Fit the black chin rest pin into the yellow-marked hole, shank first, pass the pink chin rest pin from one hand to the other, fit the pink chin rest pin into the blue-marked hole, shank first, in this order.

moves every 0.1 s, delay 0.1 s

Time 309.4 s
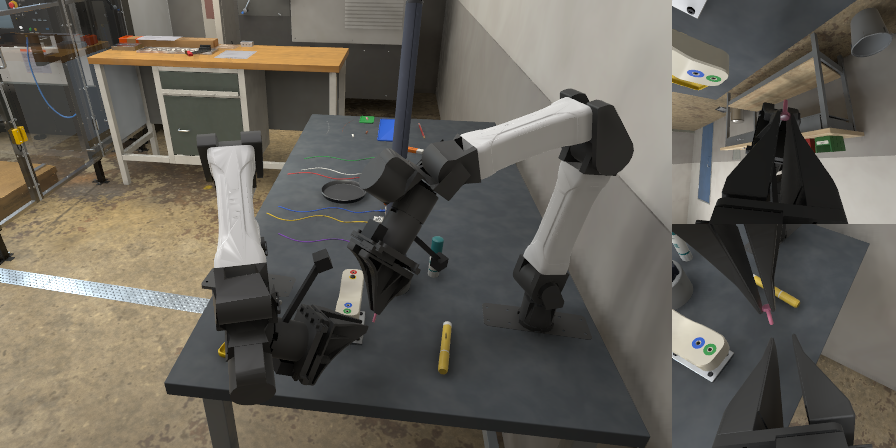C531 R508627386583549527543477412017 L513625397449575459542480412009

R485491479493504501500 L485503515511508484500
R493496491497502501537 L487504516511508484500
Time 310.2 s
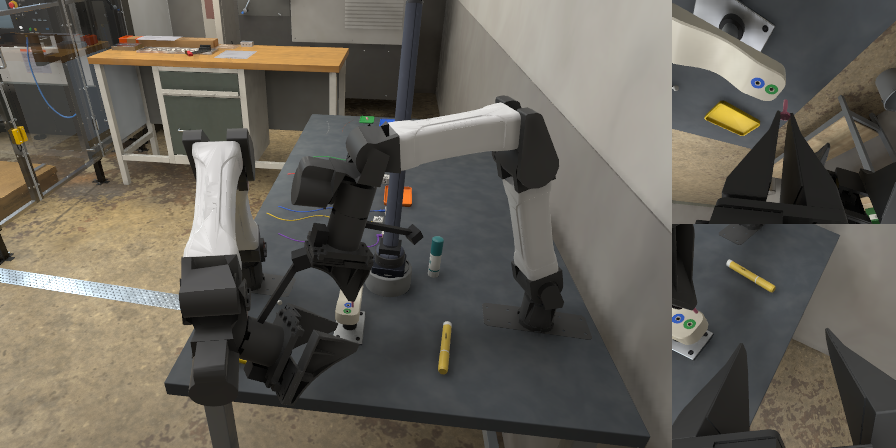C531 R503624379584551519538471412075 L504627408475596488521493403009

hold
hold
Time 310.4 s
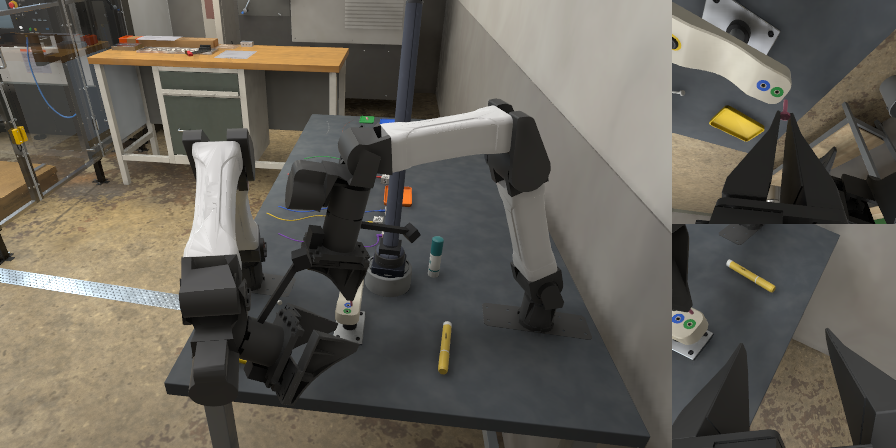C531 R503624379584551519538471412075 L504628408476596489521494402009

L498502506502500503500
L497503511503500506500
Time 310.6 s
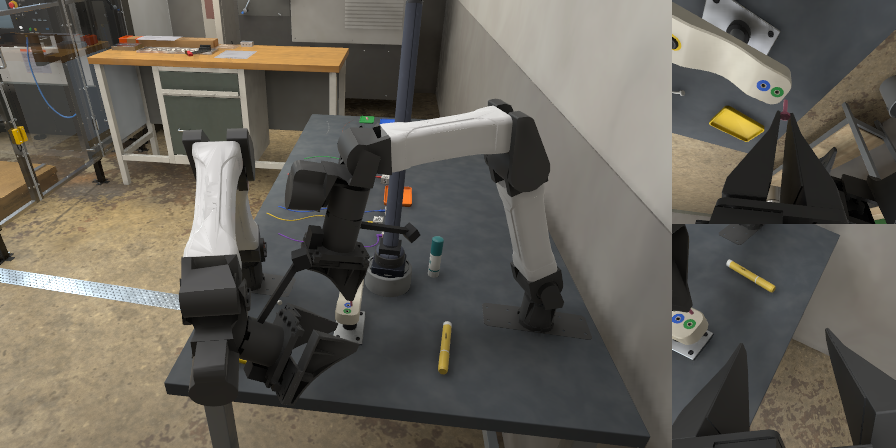C531 R503624379584551519538471412075 L504628408476596489521494402009

L497504513503500508500
L497505512503500507500
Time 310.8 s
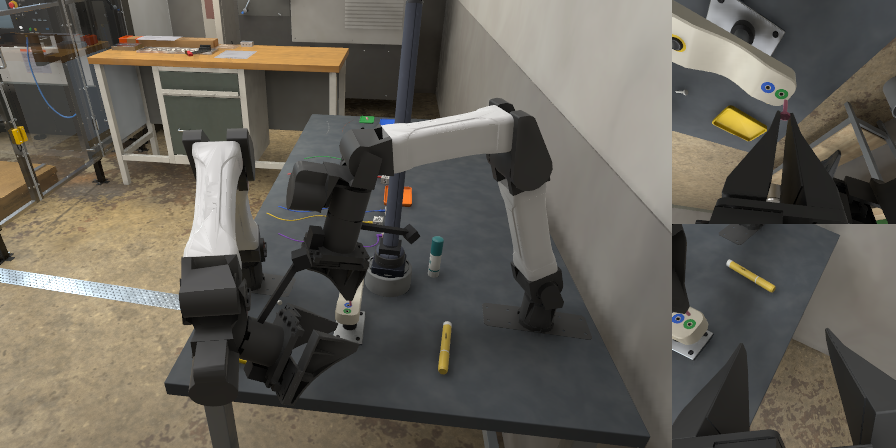C531 R503624379584551519538471412075 L503629410472596491521497402009

L498506509
L499505505
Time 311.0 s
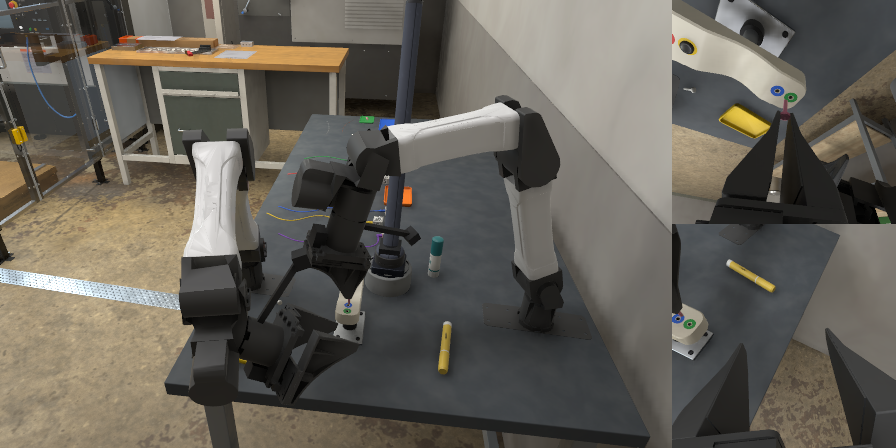C531 R503624379584551519538471412075 L503630412468595493521499402009

L499503503
hold
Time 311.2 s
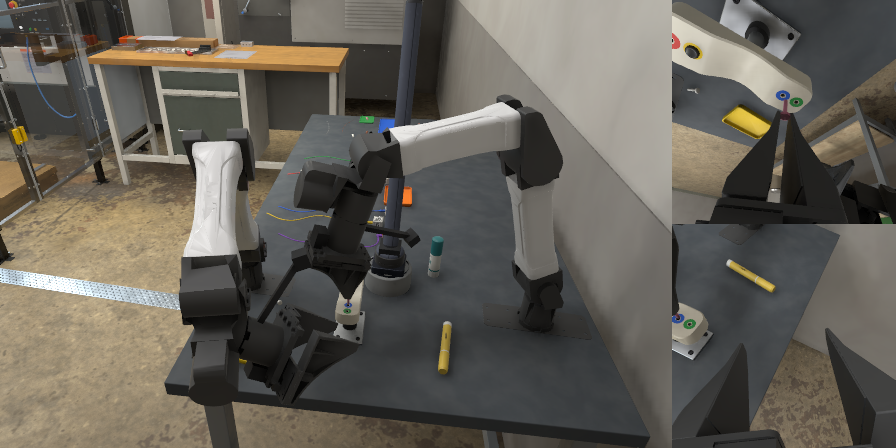C531 R503624379584551519538471412075 L503631413468594493521500402009

L499500501
hold
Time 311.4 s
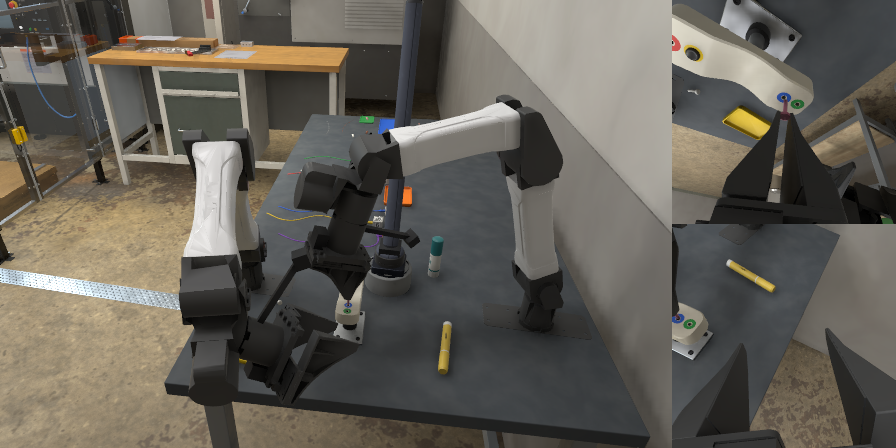C531 R503624379584551519538471412075 L503631413468594493521500402009

hold
hold
L499500502
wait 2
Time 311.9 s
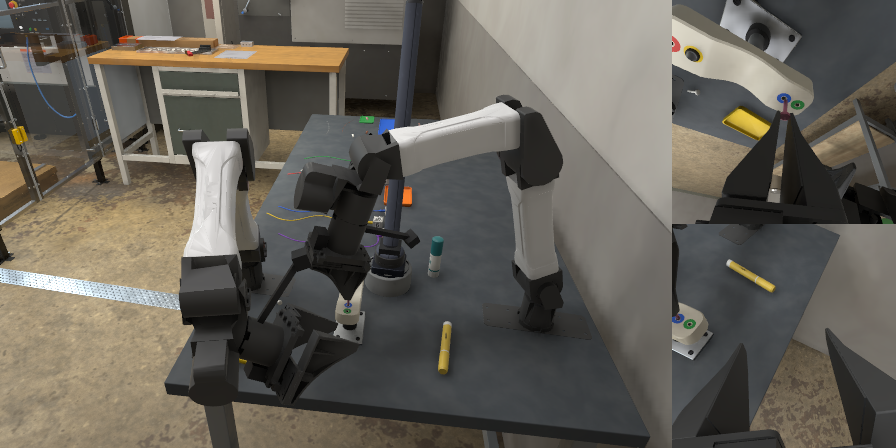C531 R503624379584551519538471412075 L503631413468594493521500402009

hold
L499500501
L499501501
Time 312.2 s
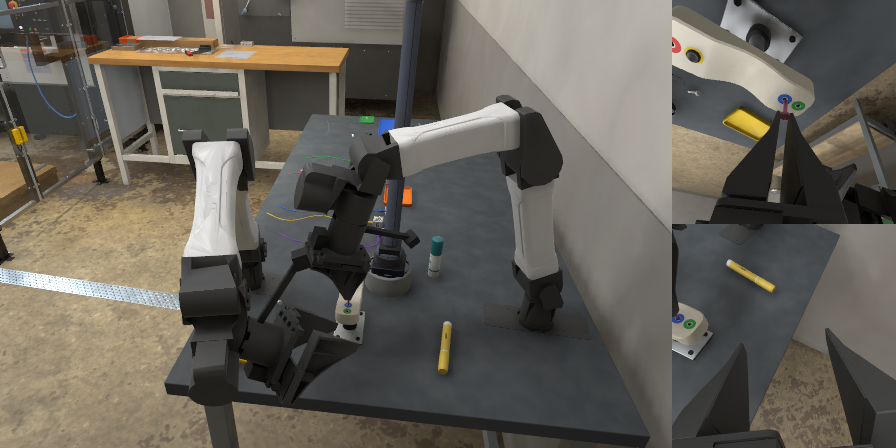C531 R503624379584551519538471412075 L503632413468594493521500402009

L499503501
L499505500
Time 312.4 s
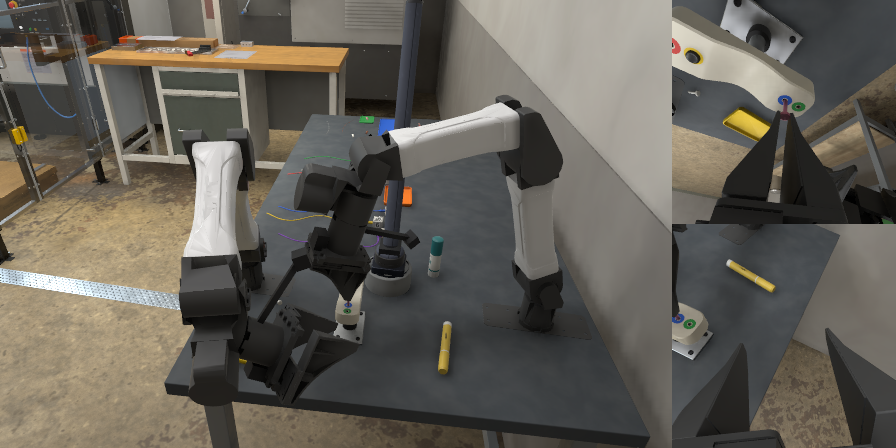C531 R503624379584551519538471412075 L503632413468594493521500402009

hold
hold
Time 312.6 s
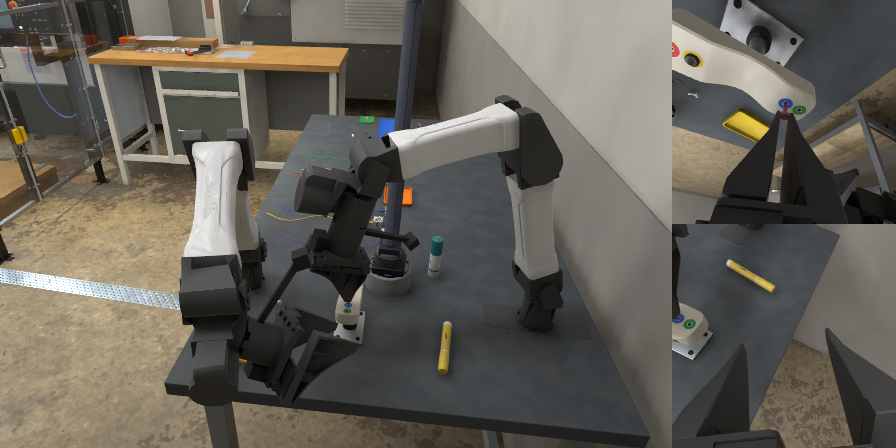C531 R503624379584551519538471412075 L503633413468594493521500402009

hold
L500504500500499501509
L500509500
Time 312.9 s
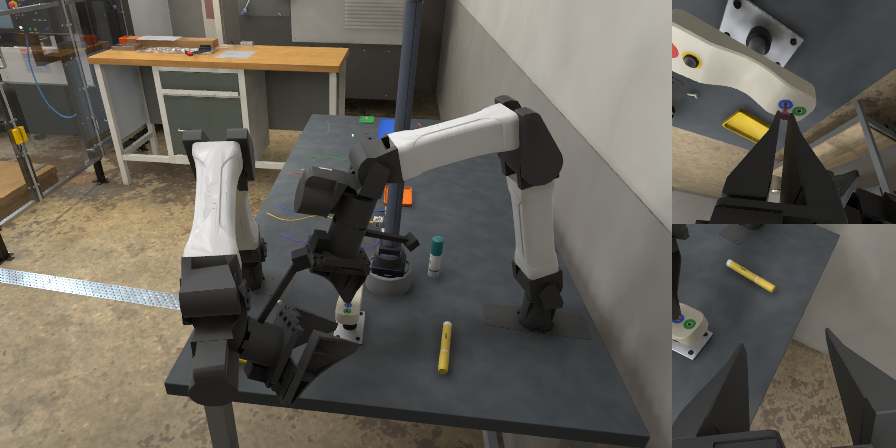C531 R503624379584551519538471412075 L503633413468594493521500402009

L500511500
L500509501500500500500
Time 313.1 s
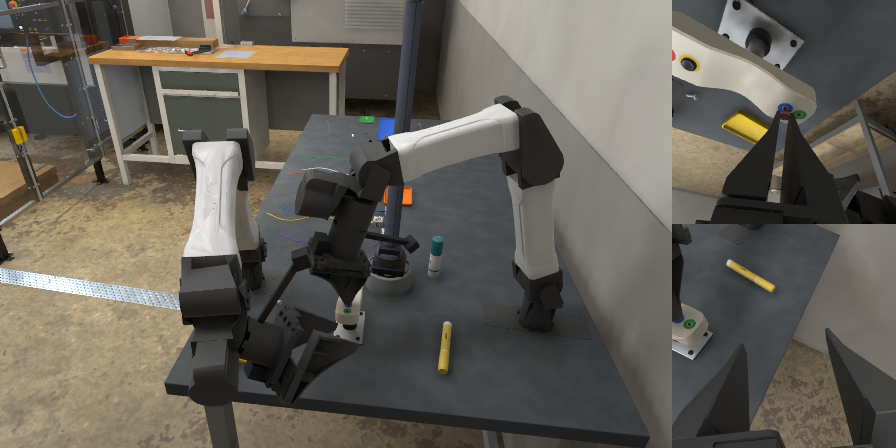C531 R503624379584551519538471412075 L503635413468594493522500402009

L500507501
hold
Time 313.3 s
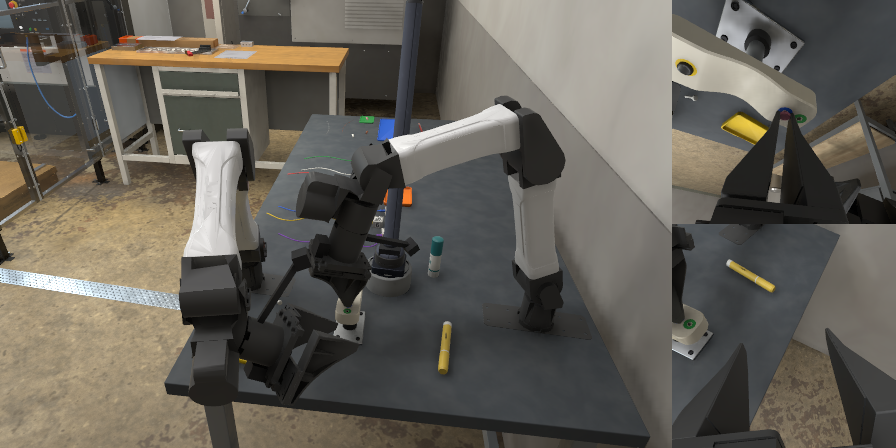C531 R503624379584551519538471412075 L503636413467594493521500402009

hold
L500503500500500499510
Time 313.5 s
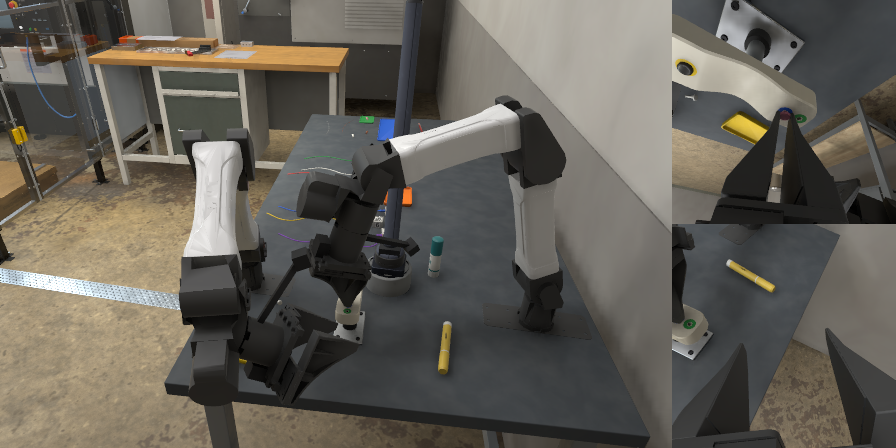C531 R503624379584551519538471412075 L503636413467594493521500402009

L499501500500500499508
L498500504
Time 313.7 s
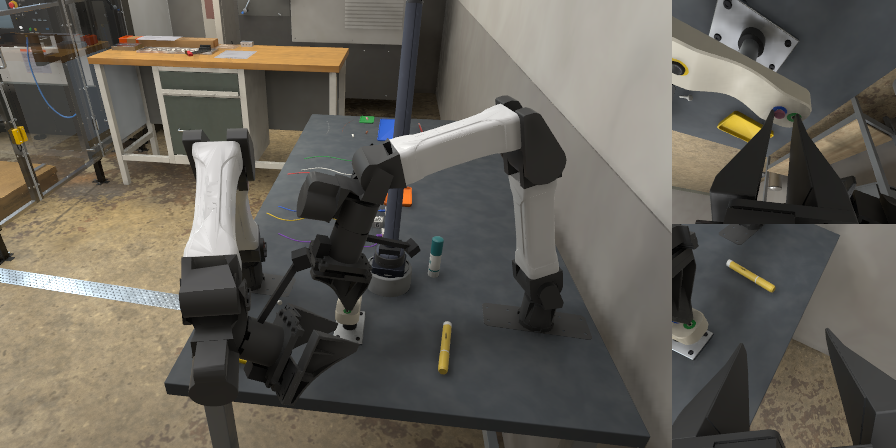C531 R503624379584551519538471412075 L503636413467594491521499402018

hold
hold
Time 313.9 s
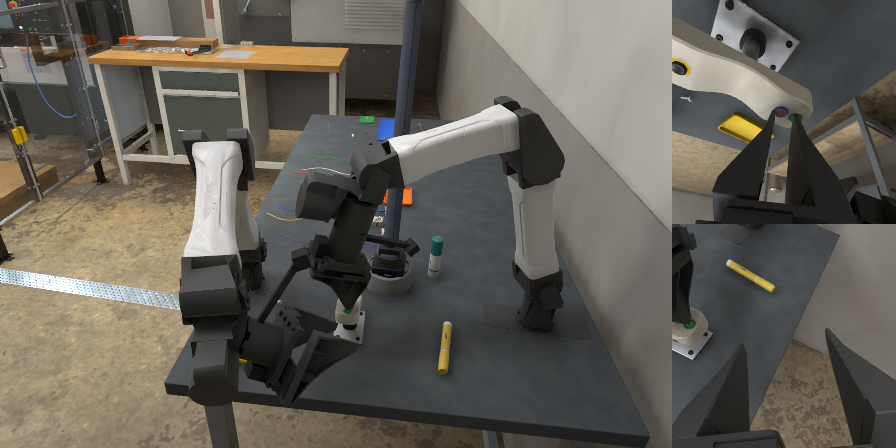C531 R503624379584551519538471412075 L503635413468594492521499402017

hold
hold
L500493502
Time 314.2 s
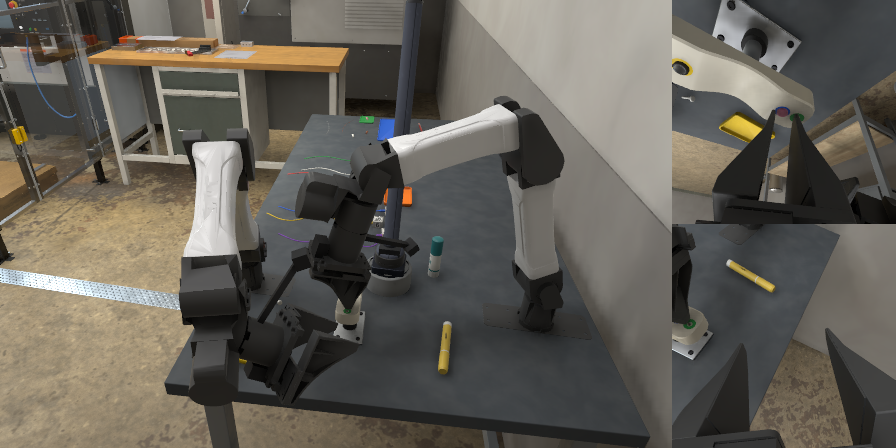C531 R503624379584551519538471412075 L503635413468594492521499402017

L502484502501500500519
L515478500
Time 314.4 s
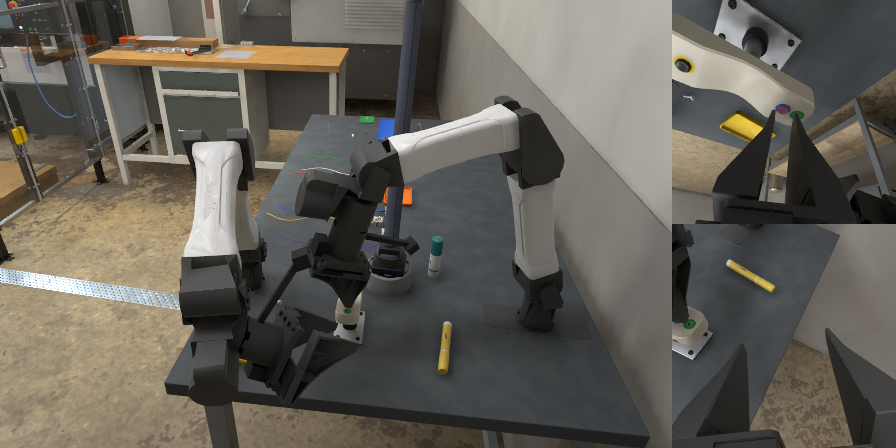C531 R503624379584551519538471412075 L503633413468594492521499402024

L530475497501500500537
L542476497501500500500
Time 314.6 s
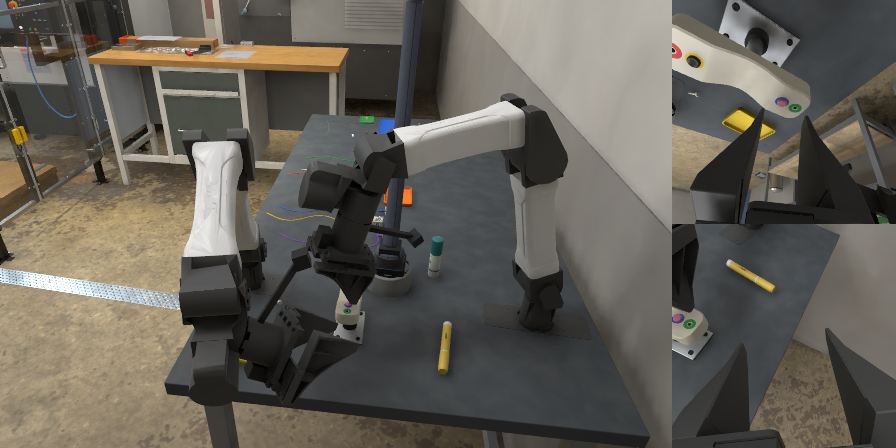C531 R503624379584551519538471412075 L506630413468594492521499402047

L548481497501500500517
L544488499
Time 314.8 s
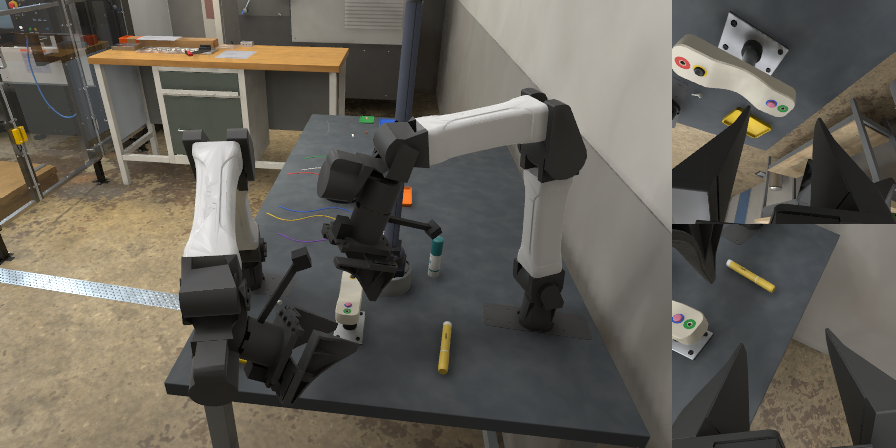C531 R503624379584551519538471412075 L516624412467594493522500402075

L536493500
L522497501
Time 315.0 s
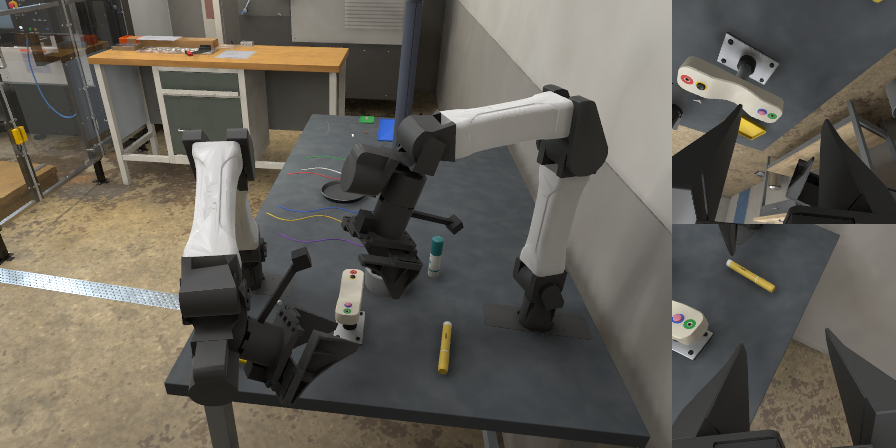C531 R503624379584551519538471412075 L523623411467594493522500402075

hold
hold
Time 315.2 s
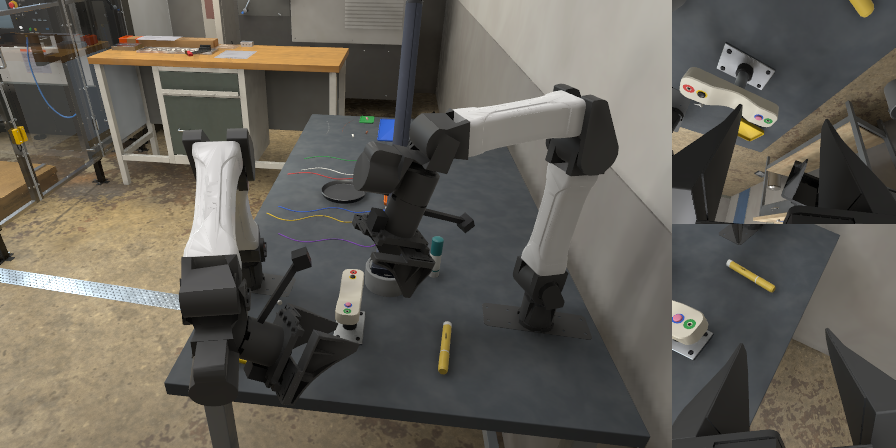C531 R503624379584551519538471412075 L526623412467594493522500402075

hold
hold
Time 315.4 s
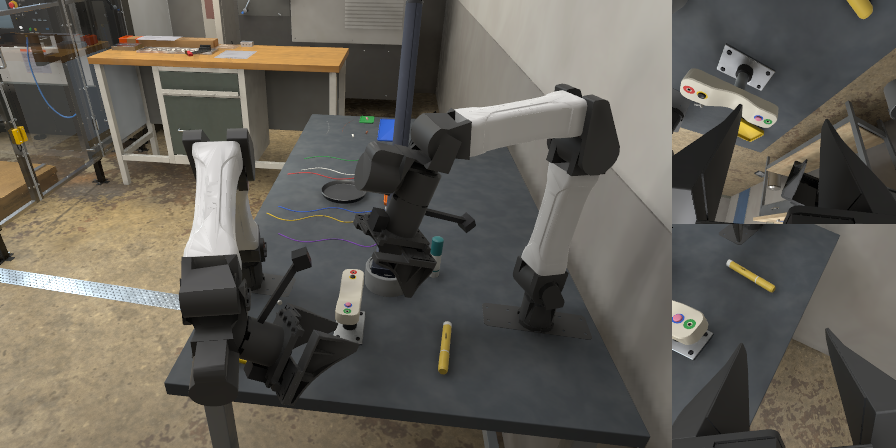C531 R503624379584551519538471412075 L526623412467594493522500402075

hold
hold
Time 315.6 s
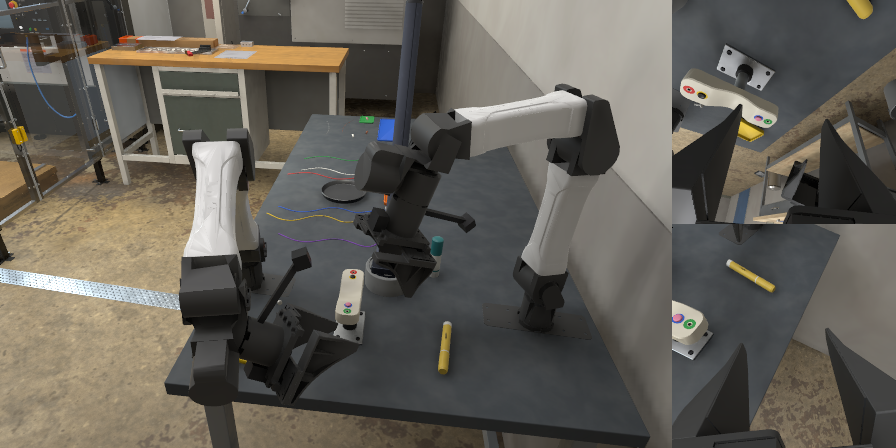C531 R503624379584551519538471412075 L526623412467594493522500402075

hold
hold
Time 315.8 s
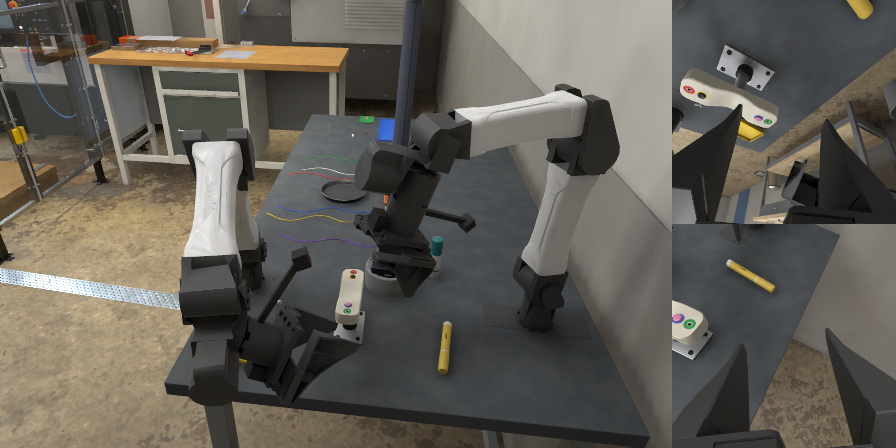C531 R503624379584551519538471412075 L526623412467594493522500402075

hold
hold
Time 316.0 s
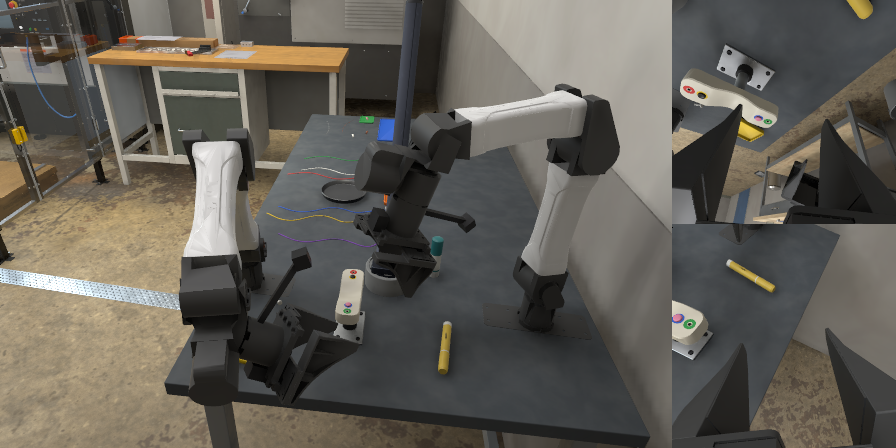C531 R503624379584551519538471412075 L526623412467594493522500402075

done
